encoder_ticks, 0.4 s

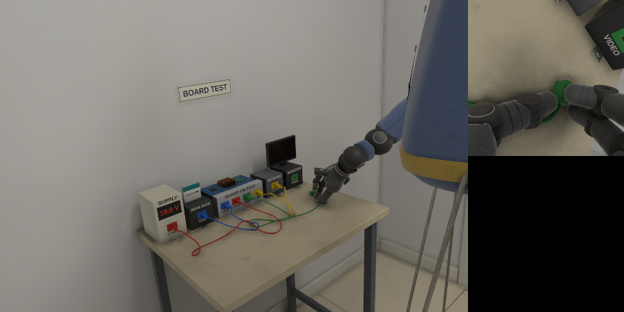R joints 17 71 -69 113 9 -54 131, 602 -519 13, 63 -24 -74, 32 -79 53, 8, tips 0 1 169, 15 27 160, -15 36 178. Torso joints 915. Base. Camera 53 648 585, 60 -74 -29, -79 -60 -10
2236,2856,1265,3331,2152,1436,3541,8,0,1,169,15,27,160,-15,36,178,915,0,0,2048

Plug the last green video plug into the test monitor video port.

2236,2856,1265,3330,2151,1436,3542,0,0,-2,171,15,27,160,-15,5,176,915,0,0,2048
